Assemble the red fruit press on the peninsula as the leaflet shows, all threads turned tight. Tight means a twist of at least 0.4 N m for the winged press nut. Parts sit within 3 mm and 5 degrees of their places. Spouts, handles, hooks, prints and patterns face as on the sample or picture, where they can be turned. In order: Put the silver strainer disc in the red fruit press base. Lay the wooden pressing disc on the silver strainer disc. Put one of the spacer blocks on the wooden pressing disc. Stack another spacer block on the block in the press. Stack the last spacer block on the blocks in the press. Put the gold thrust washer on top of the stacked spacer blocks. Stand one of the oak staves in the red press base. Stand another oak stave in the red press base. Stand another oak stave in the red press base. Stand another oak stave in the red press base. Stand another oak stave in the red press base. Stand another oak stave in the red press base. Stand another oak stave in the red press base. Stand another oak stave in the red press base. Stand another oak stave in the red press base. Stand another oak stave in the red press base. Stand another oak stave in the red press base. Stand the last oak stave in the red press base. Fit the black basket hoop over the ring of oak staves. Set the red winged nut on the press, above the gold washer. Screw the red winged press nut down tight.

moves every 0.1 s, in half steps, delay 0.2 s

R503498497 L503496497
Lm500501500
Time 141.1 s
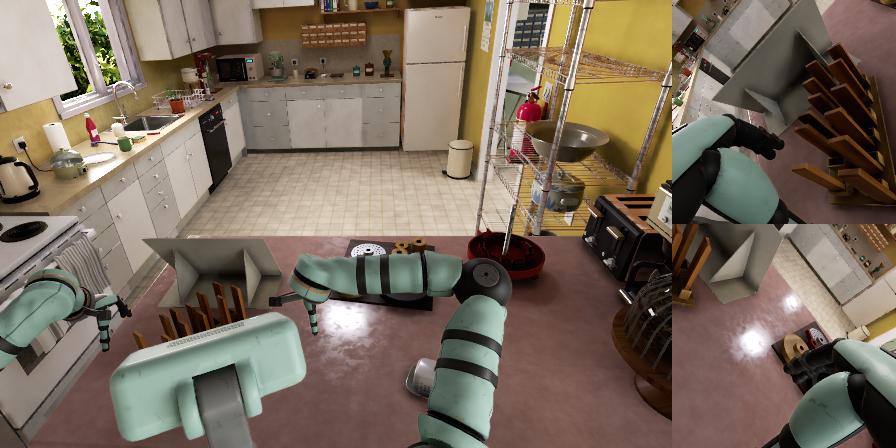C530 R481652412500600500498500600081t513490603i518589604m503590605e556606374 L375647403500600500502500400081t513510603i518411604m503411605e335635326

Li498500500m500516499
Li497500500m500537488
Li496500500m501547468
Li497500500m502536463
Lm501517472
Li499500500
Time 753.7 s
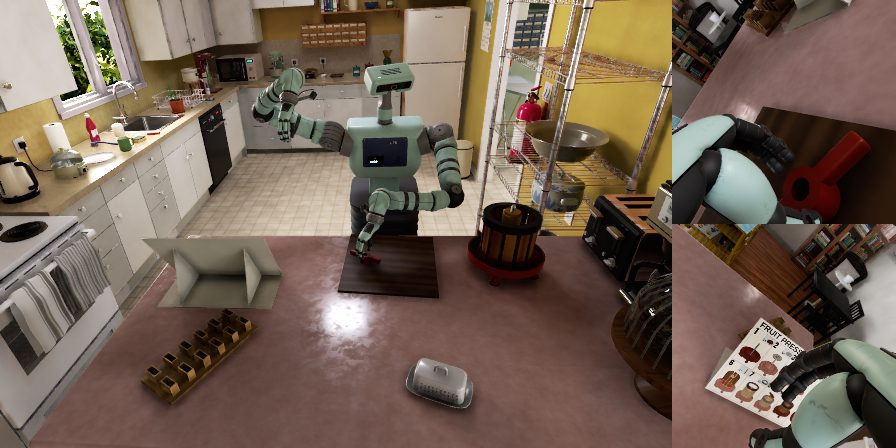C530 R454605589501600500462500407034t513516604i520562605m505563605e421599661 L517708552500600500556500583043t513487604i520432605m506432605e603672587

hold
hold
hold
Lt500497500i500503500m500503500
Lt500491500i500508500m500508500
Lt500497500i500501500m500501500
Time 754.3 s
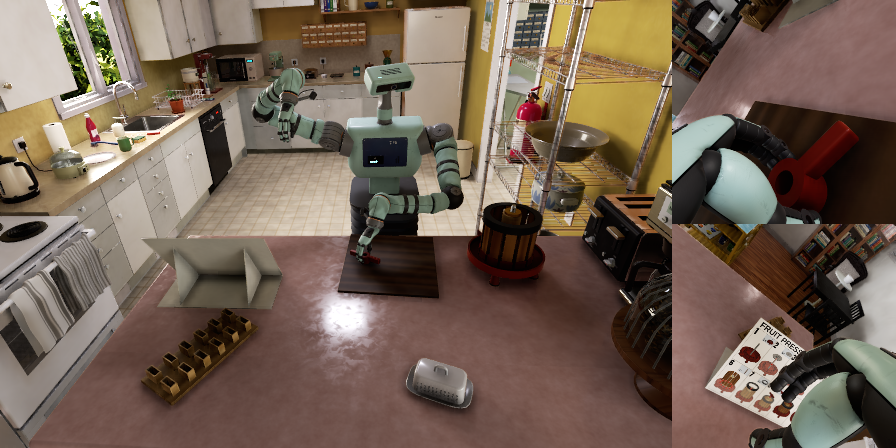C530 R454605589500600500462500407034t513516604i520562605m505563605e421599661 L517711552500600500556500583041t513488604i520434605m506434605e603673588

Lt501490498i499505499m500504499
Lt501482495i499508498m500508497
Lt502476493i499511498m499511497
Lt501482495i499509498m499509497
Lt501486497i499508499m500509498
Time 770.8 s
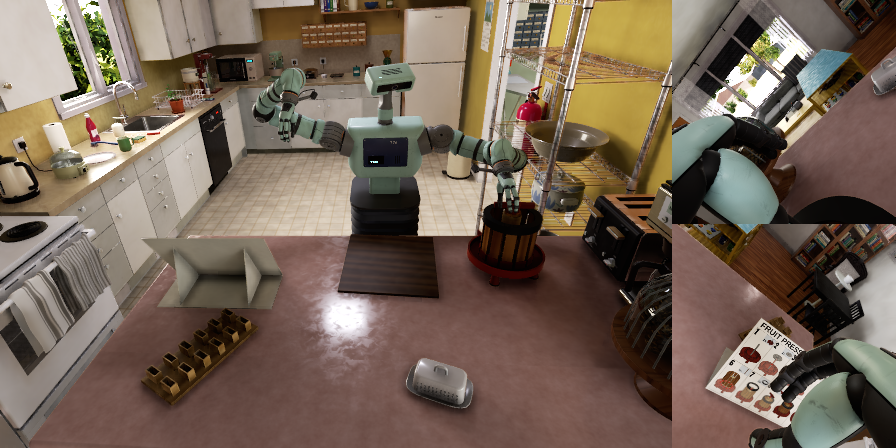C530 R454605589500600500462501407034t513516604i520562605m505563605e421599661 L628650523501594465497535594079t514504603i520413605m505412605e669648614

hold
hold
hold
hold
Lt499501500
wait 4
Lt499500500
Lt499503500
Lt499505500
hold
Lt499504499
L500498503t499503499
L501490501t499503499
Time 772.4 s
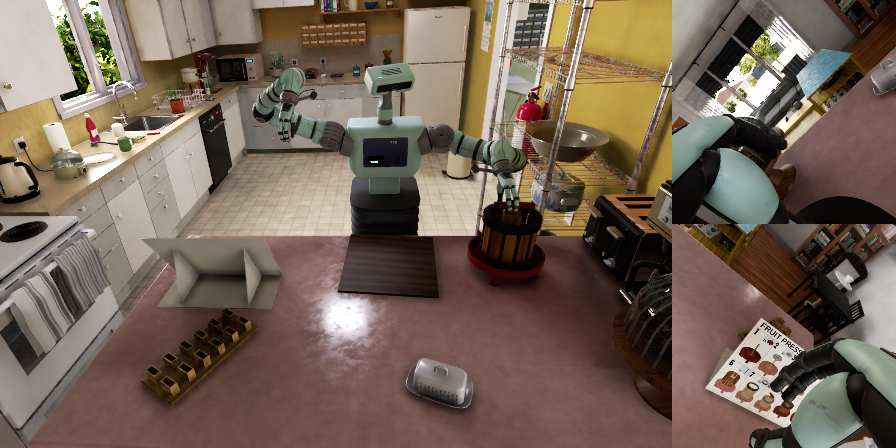C530 R454605589500600500462500407034t513516604i520562605m505563605e421599661 L628650523501594465497535594081t513508604i520413605m505412605e669648614

L501482501
L501478501t499503499
L501480501t499502499
Lt500499500
L500498503
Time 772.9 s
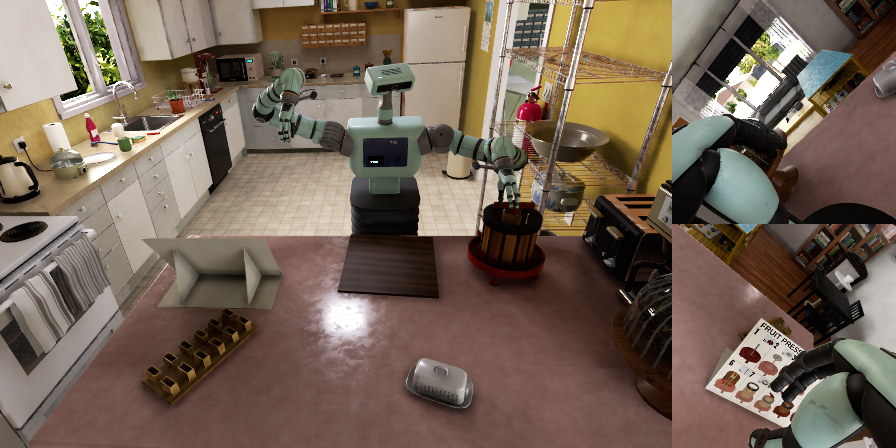C530 R454605589500600500462500407034t513516604i520562605m505563605e421599661 L628646523501594465497535594081t513511603i520413605m505412605e669646613

hold
hold
R500500503 L500500503
R500492506e500490497 L500492503e500486500
R500478506e500478497 L500476503e500466503
R500464506e502464496 L501462504e501448504
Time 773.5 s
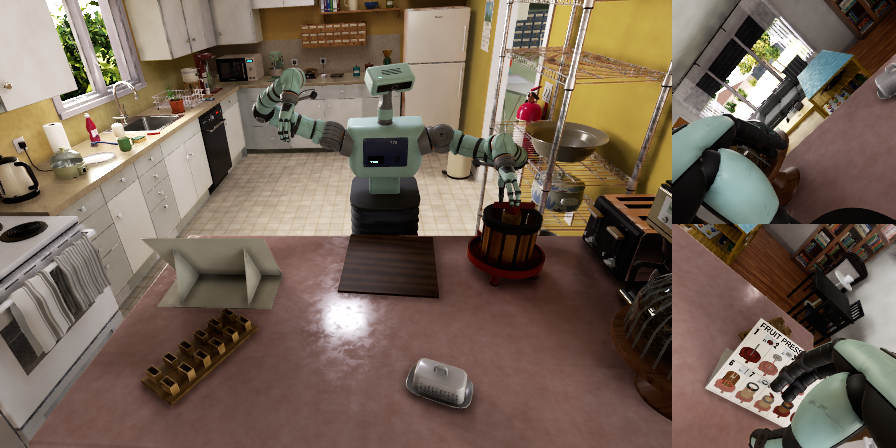C530 R454604589500600500462500407034t513516604i520562605m505563605e421598660 L628645523501594465497535594081t513510603i520413605m505412605e669645613

R500454506e502458493 L500454506e500444503
R500452503e502456493 L500450503e499444501
R500460500e502458496 L499458501e499450501
R500468500e500462497 L499468501e499458501
R500468500e499462499 L500470500e498460504
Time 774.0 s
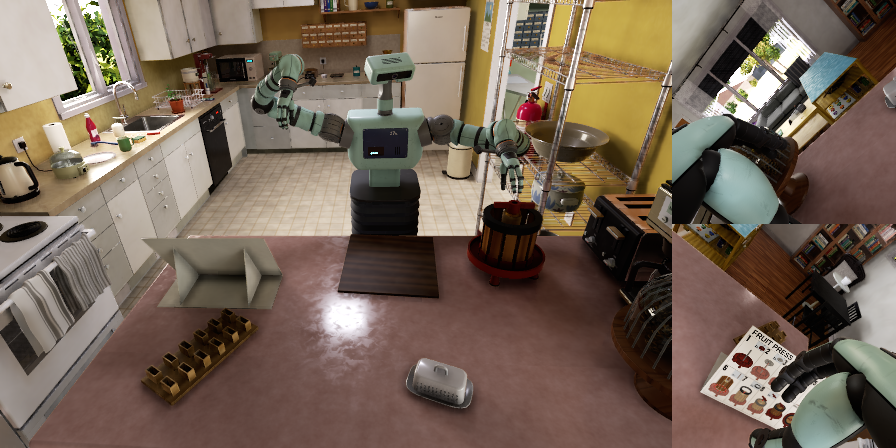C530 R454591590500600500462500407034t513516604i520562605m505563605e421588659 L628632523501594465497535593081t513510603i520413605m505412605e669630614

R500462503e500458497 L501462501e500452503
R500462503e501458499 L500462503e500452503
R500468503e501462499 L500468503e499458501
R500468503e500464494 L500468503e499460501
R500466500e500462494 L501466501e499456501
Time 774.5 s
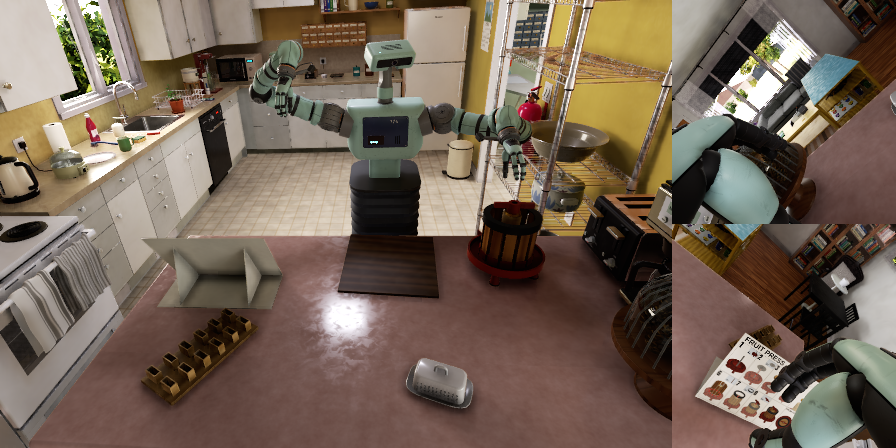C530 R454581590500600500462500407034t513516604i520562605m505563605e421577659 L628622523501594465497535594081t513510603i520413605m505412605e669619615

R500472500e499464499 L500472500e500458503
R500486503e497474500 L499486501e500468503
R500498503e499490499
L500502503
hold
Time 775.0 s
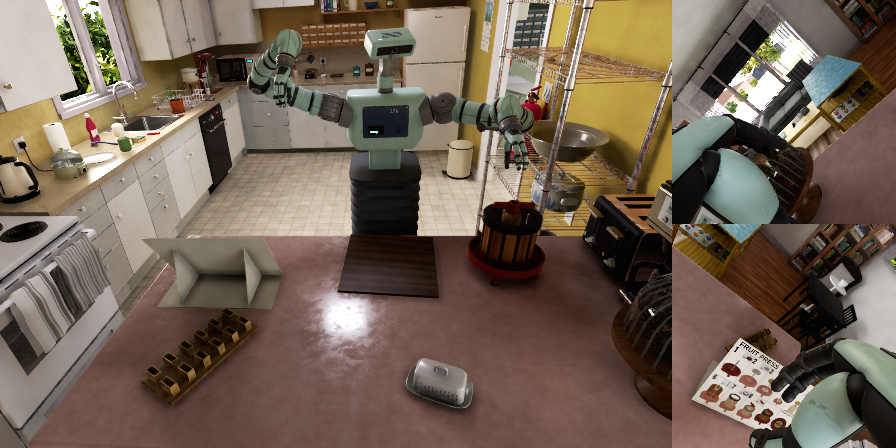C530 R454575589500600500462500407034t513516604i520562605m505563605e421570659 L628615523501594465497535594081t513510603i520413605m505412605e669610616

hold
hold
L504506507500510497500
L507514510502520493500
L510520513503526489500
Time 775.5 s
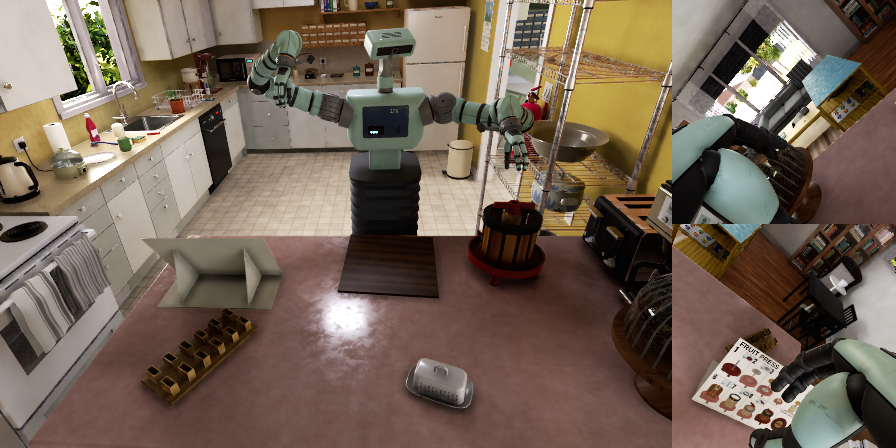C530 R454575589500600500462501407034t513516604i520562605m505563605e421570659 L628616523501594465501535594081t513510603i520413605m505412605e670611616

L512526513502530487500
L512528513502532487500
L512528513505534487500
L512528513505534487500
L511528514503534486500
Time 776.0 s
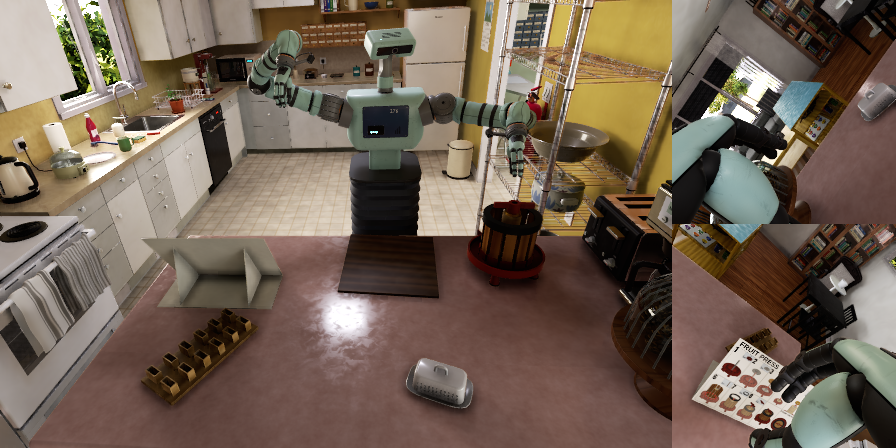C530 R454575589500600500462500407034t513516604i520562605m505563605e421570659 L631623526502595467531530590081t513510603i520413605m505412605e673612622

L512528516503534486500
L511526514503534486500
L512528513503534486500
L511528514503534486500
L511528514505534487500
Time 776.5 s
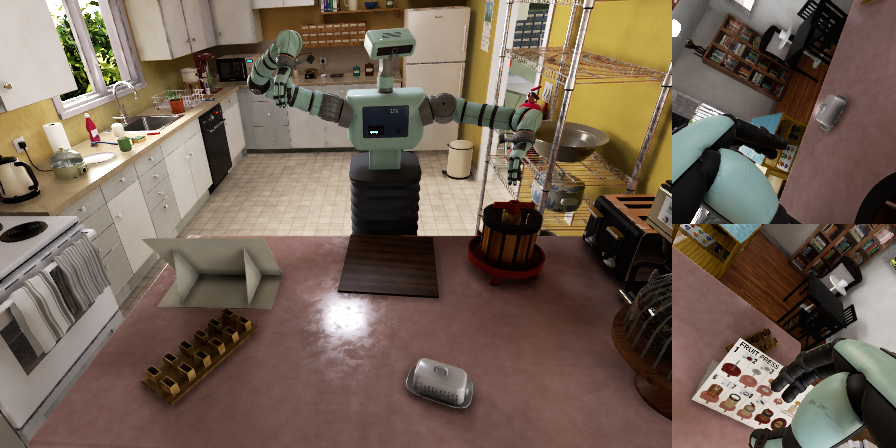C530 R454575589500600500462500407034t513516604i520562605m505563605e421570659 L635631529504595469562522575081t513510603i520413605m505412605e674614624

L512528513505534487500
L511528514503534486500
L511528514503532486500
L511528514503532486500
L511528514503532486500
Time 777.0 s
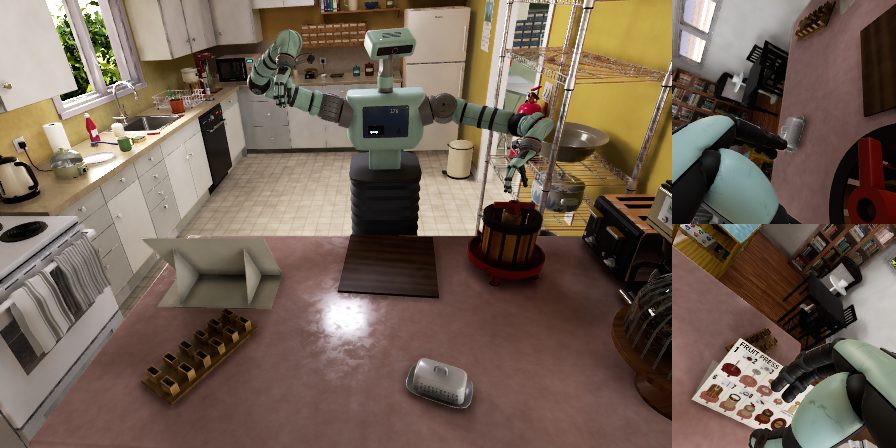C530 R454575589500600500462500407034t513516604i520562605m505563605e421570659 L638639532506596471585510552081t513510603i520413605m505412605e673617623

L510524513503528489500
L507518510503522492500
L503510506502512493500
hold
hold
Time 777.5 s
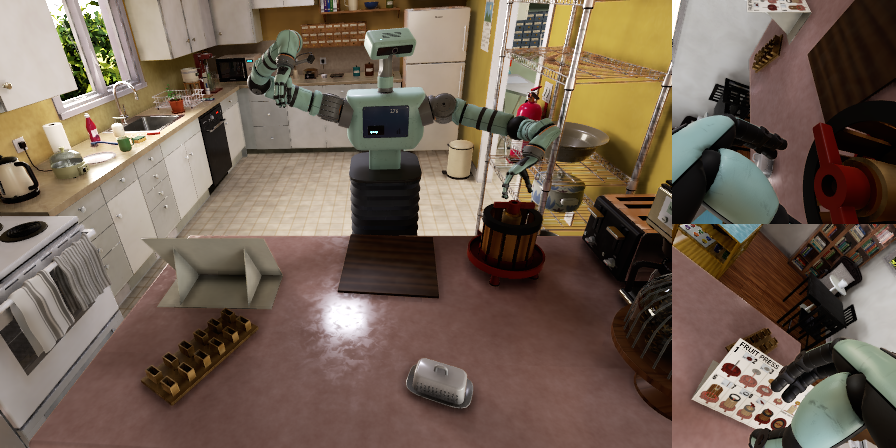C530 R454575589500600500462500407034t513516604i520562605m505563605e421570659 L640644535509595472595500531081t513510603i520413605m505412605e671619621

hold
hold
L500512503
L500526500500498500500
L500534500500496500500
L500536500
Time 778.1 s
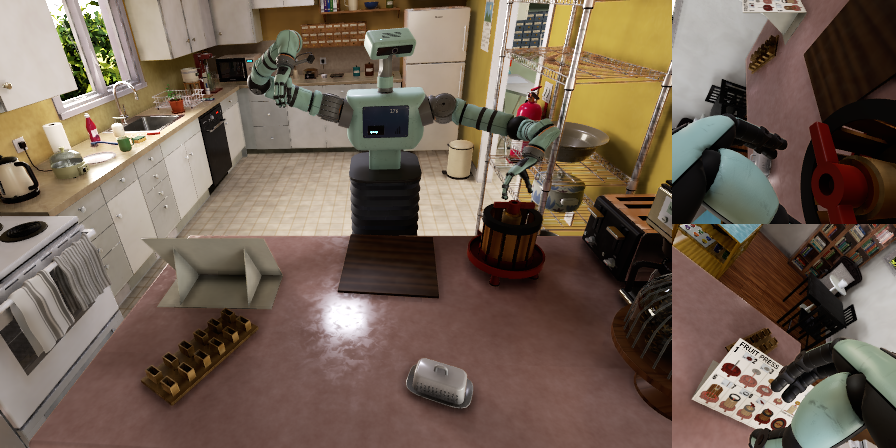C530 R454575589500600500462500407034t513516604i520562605m505563605e421570659 L640646535510595472595500531081t513510603i520413605m505412605e671620621

L500534500500498500500
L499530501
L497514506499512501500
L500502508499528501500
L500498506500534500500
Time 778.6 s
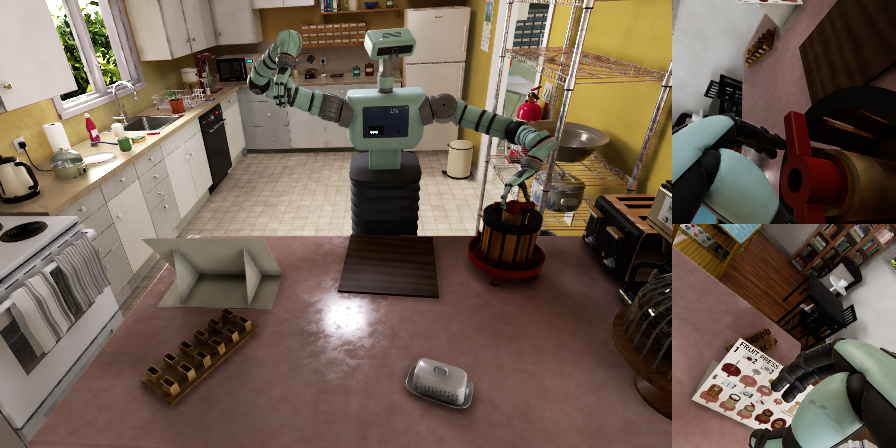C530 R454575589500600500462500407034t513516604i520562605m505563605e421570659 L640654534509596472595500532081t513510603i520413605m505412605e670624622

L498500504501534499500
L498500504500534500500
L498500504500534500500
L500500506500534500500i502498499
L500502506499536499500i503498499
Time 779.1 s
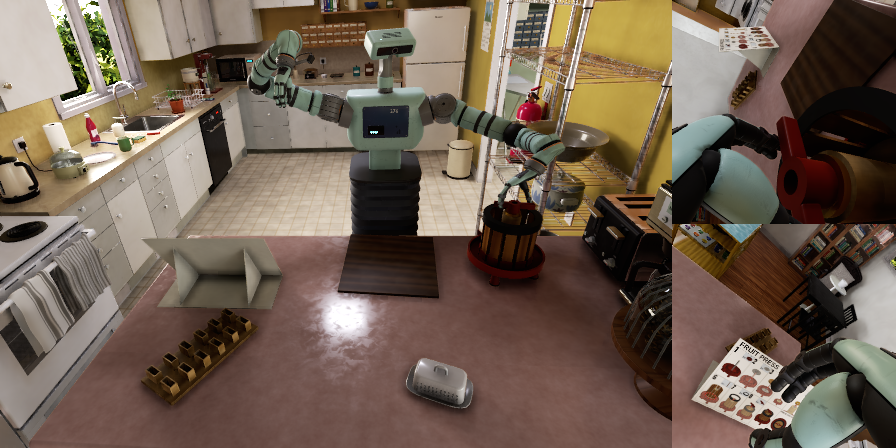C530 R454575589500600500462501407034t513516604i520562605m505563605e421570659 L640654534500596471600501501081t514510603i518413605m505412605e666624616

L500502503499536499500t497499500
L501502504499532499500t495498500
L501504504499522499500t493497500
Lt491497500
Lt489496500i506498499
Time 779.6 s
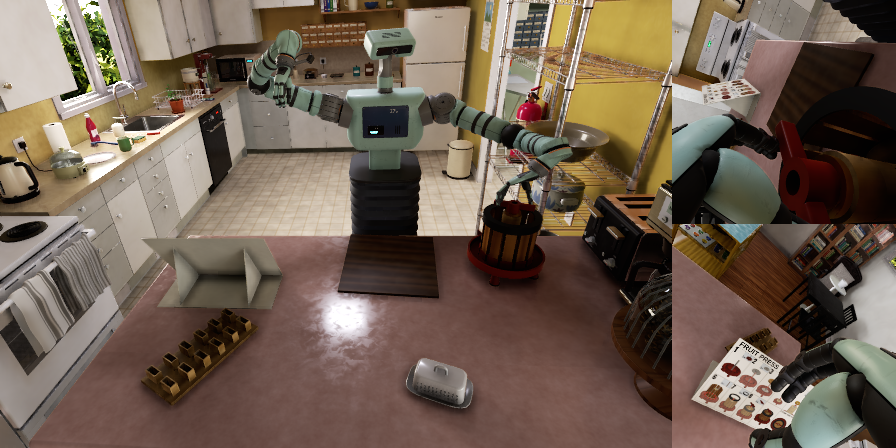C530 R454575589500600500462500407034t513516604i520562605m505563605e421570659 L639654535491595471596501473081t519511603i516412605m505412605e662623609

Lt488496500
Lt487495500i507498499
Lt486493501i508498500
Lt485492500
Lt485493500i509499500
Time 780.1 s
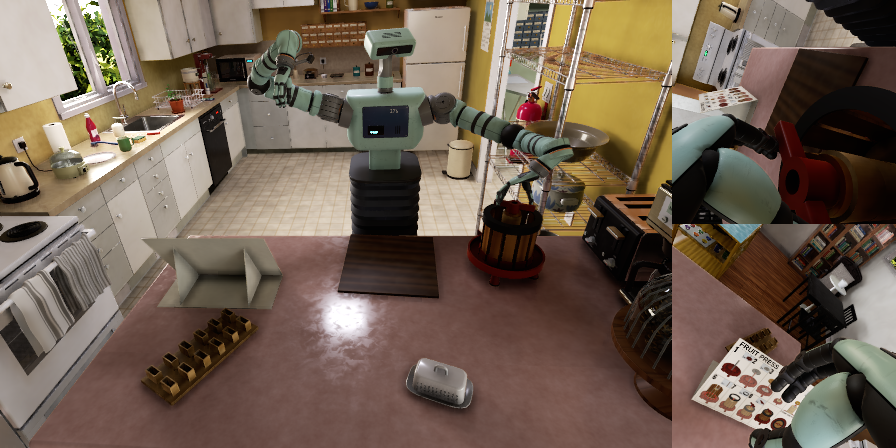C530 R454575589500600500462500407034t513516604i520562605m505563605e421570659 L639654535491595471596501472081t518510603i516412604m505412605e662623609

Lt484494500
Lt484494499i509500500
Li510501500
Lt484494499i510502500
Lt484493499i511502500
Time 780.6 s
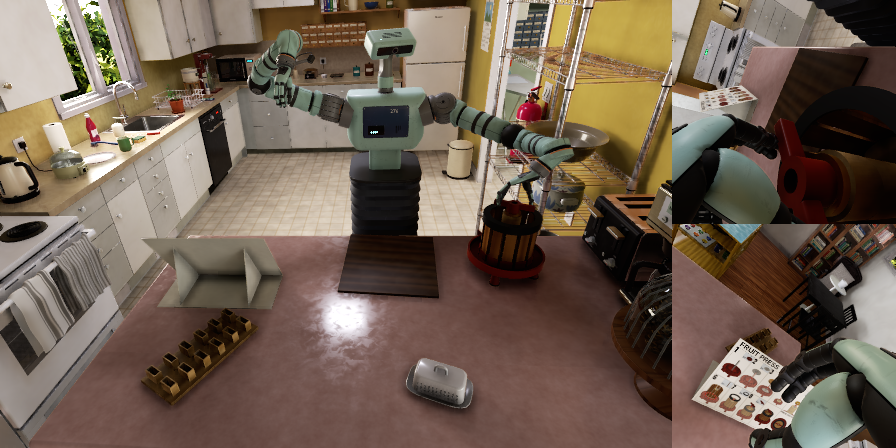C530 R454575589500600500462500407034t513516604i520562605m505563605e421570659 L640654535491595471596501472081t516509603i518410604m505412605e662623609

Lt484494499i511503501
Lt483493499
hold
Li509503500
hold
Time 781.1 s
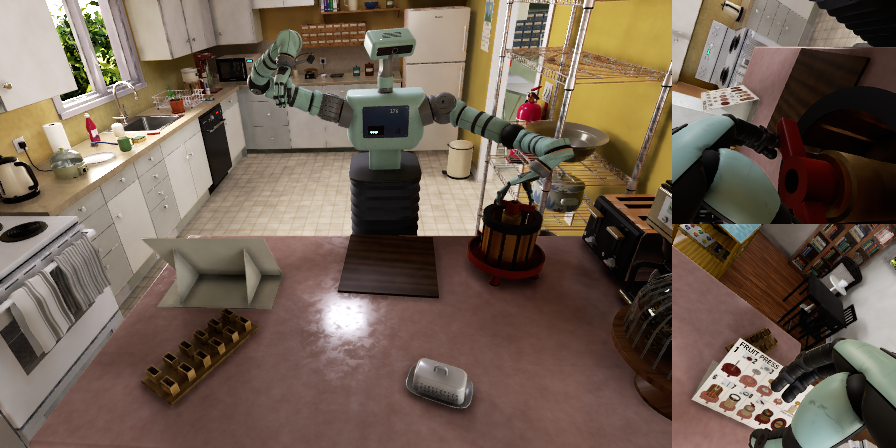C530 R454575589500600500462500407034t513516604i520562605m505563605e421570659 L640654535490595472596502473081t513509603i521411604m505412605e662623609

hold
Lt486494499
Lt486493499i507501500
Li507501501
Lt487494499
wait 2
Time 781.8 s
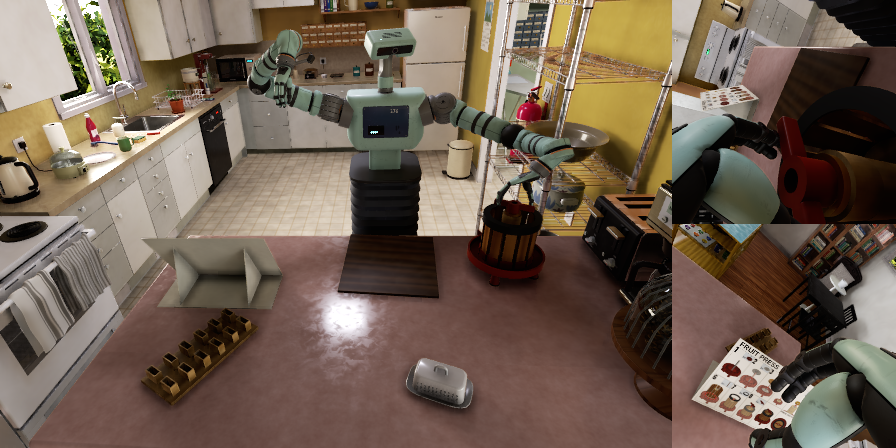C530 R454575589500600500462500407034t513516604i520562605m505563605e421570659 L640654535491595472596501473081t513508603i521411604m505412605e662623609

Lt488495499i506503501
hold
hold
Lt489495499
Li505504501
Lt489495500
hold
Lt490495500
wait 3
Li505502500
hold
hold
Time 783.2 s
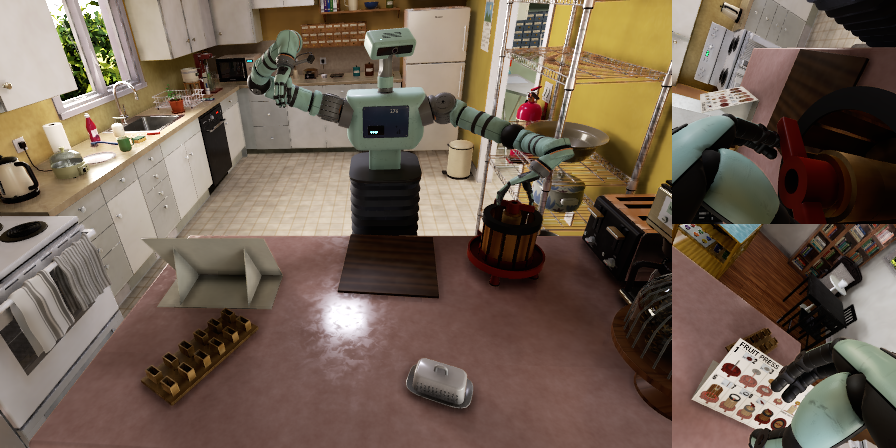C530 R454575589500600500462500407034t513516604i520562605m505563605e421570659 L640654535491595472596501472081t513509603i520413604m505412605e662622609

Li505502500
Lt491495500i504504501
hold
Li504505502
Li504507502
Li504508502
Li504509502
Li504509502
Li504509502
Lt492495500i503510502
hold
Li503510502
L500504503500504497500i503511502
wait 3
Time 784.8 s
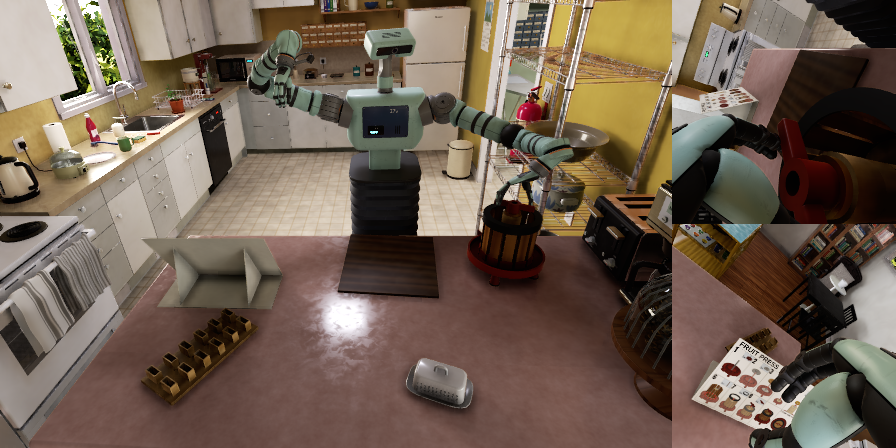C530 R454575589500600500462500407034t513516604i520562605m505563605e421570659 L639654535491596472596501472081t514509603i520417606m505412605e661622609

hold
hold
Lt492495500
hold
hold
hold
hold
hold
hold
hold
hold
Lt493495500
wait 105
Li502509502
hold
hold
hold
hold
Li503508501
hold
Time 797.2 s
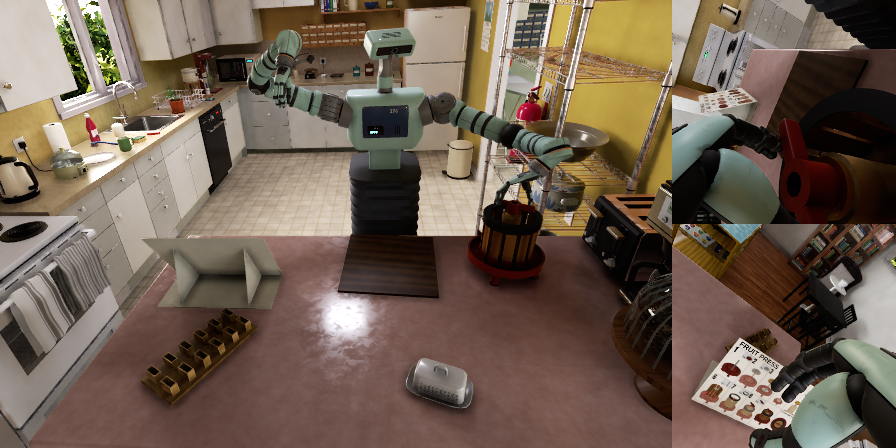C530 R454575589500600500462500407034t513516604i520562605m505563605e421570659 L639653535491596472596501471080t514508603i520419606m505412605e661622609

hold
Li503507501
hold
hold
Li503508502
hold
Li502508501
hold
hold
Li503507501
Li503508502
Li503509502
Li503508502
Li503508501
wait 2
Li503507501
hold
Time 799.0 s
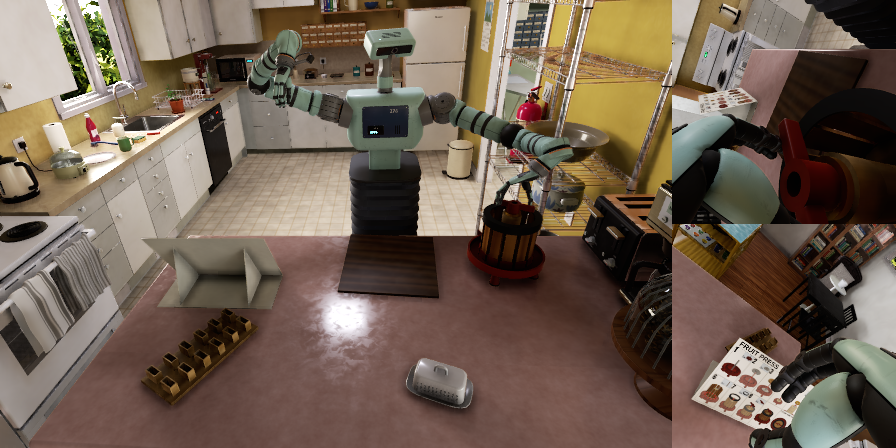C530 R454575589500600500462500407034t513516604i520562605m505563605e421570659 L639654535491596472596501471080t514508603i519420606m505412605e661622609

hold
Li503508501
hold
hold
Li502509502
hold
hold
Li503508501
hold
Li503507501
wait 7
L503506506499494499500
L504506507499484499500
L504504507500476500500
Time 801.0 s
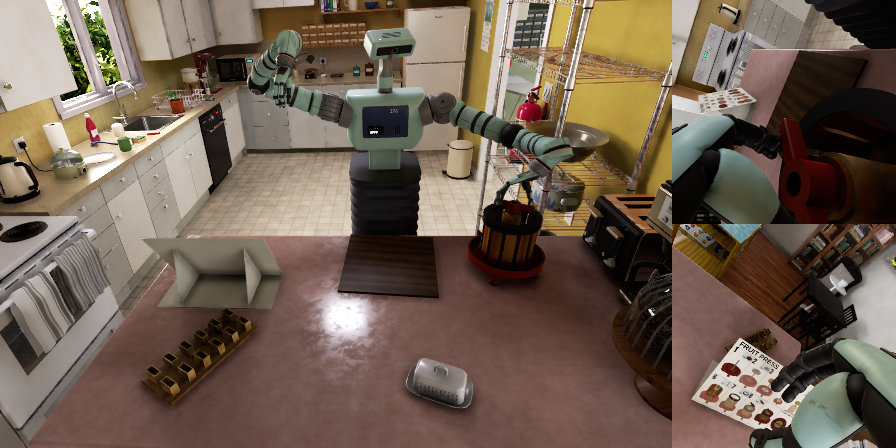C530 R454575589500600500462500407034t513516604i520562605m505563605e421570659 L639654535492596472596501474079t513507603i520419606m505412605e662623610

L503500506500470500500
L503484503499468499500t499499500
L500464503500470500500t504504501i500503500
L484450507503470500500t505505501i499495499
L467448509506468503500i498488498
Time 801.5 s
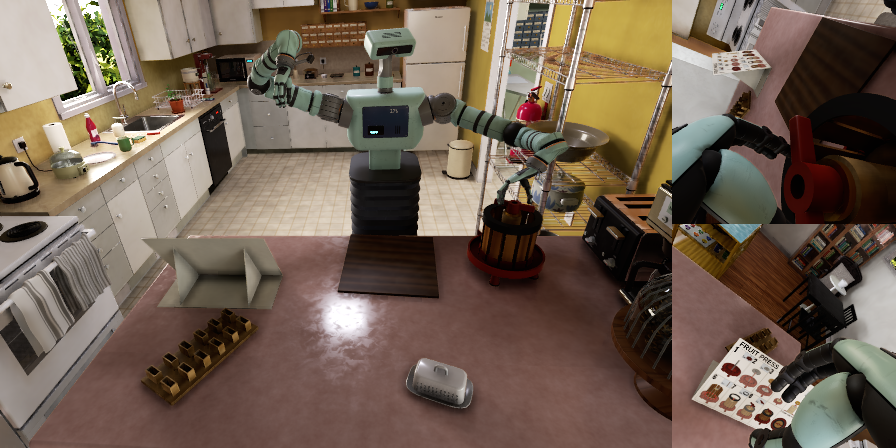C530 R454575589500600500462500407034t513516604i520562605m505563605e421570659 L640649536500596471600500500074t508505603i522426607m505412605e667622616

L452460510508468506500i498488498
L440476513511468506500t501501500i499492498
L439484514511468506500
L439486514511468506500
L439488514511468506500
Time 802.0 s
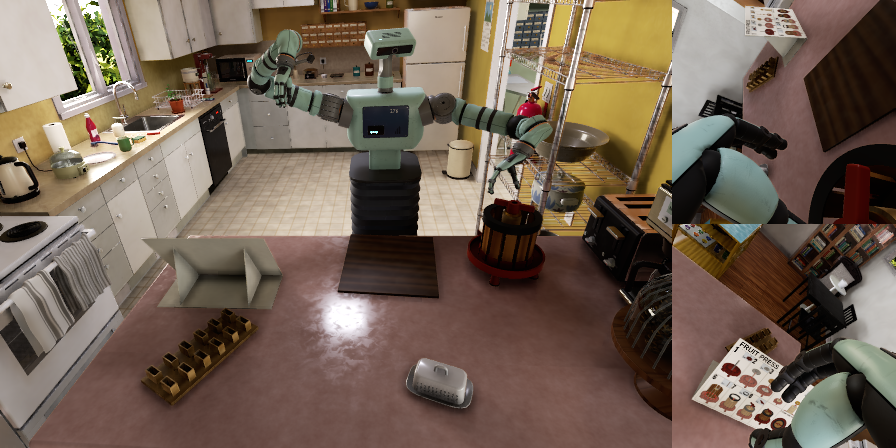C530 R454575589500600500462500407034t513516604i520562605m505563605e421570659 L627640538504598480595502531081t512510603i520414605m505412605e670616618

L440486516511468506500
L440486516511468509500i500497499
L439486514511468509500
L439486514511468506500
L442486514511468506500
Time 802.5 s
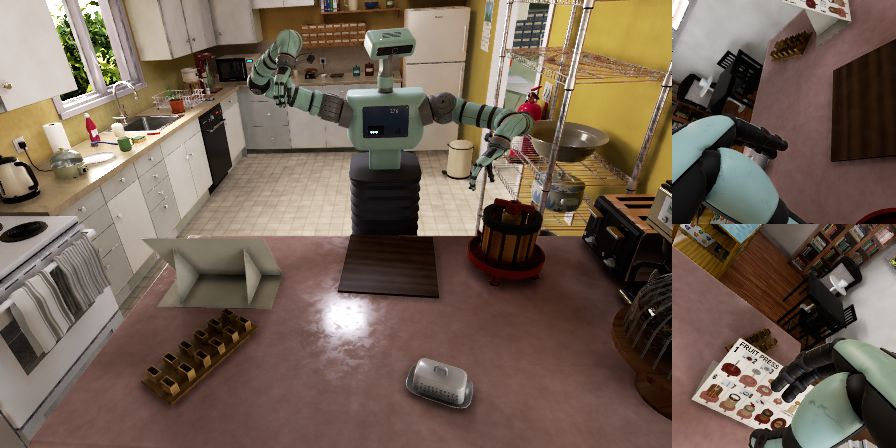C530 R454575589500600500462500407034t513516604i520562605m505563605e421570659 L610636542503600492581502559081t513510603i520413605m505412605e668612615

L452488513510472504500
L463492510507480504500
L481496507504490504500
L496500504
hold
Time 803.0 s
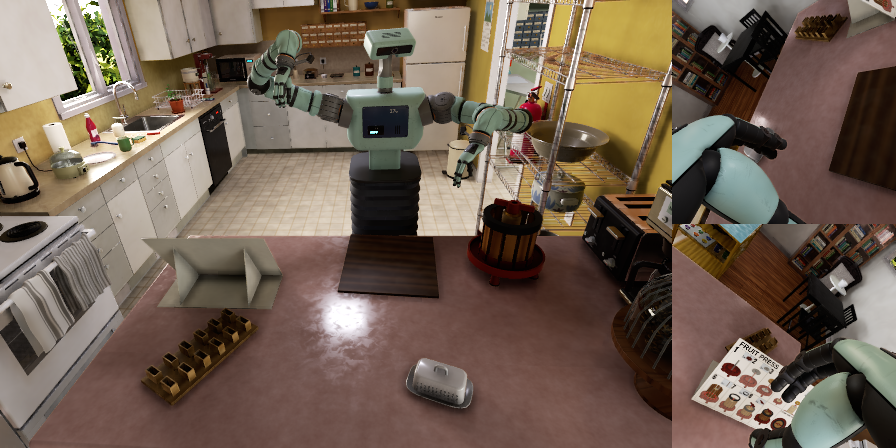C530 R454575589500600500462500407034t513516604i520562605m505563605e421570659 L598633544500600500566500575081t513510603i520413605m505412605e665608610

hold
hold
hold
hold
hold
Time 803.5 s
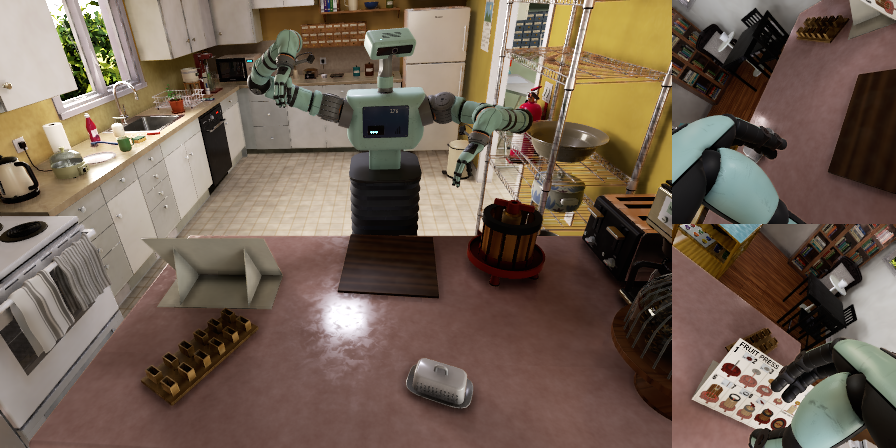C530 R454575589500600500462500407034t513516604i520562605m505563605e421570659 L598633544499600500566500575081t513510603i520413605m505412605e665608610

hold
hold
hold
hold
hold
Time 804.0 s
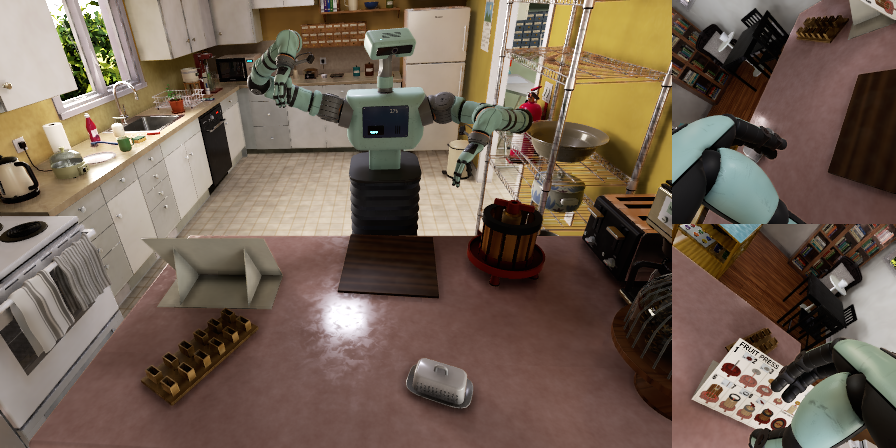C530 R454575589500600500462500407034t513516604i520562605m505563605e421570659 L598633544499600500566500575081t513510603i520413605m505412605e665608610

done
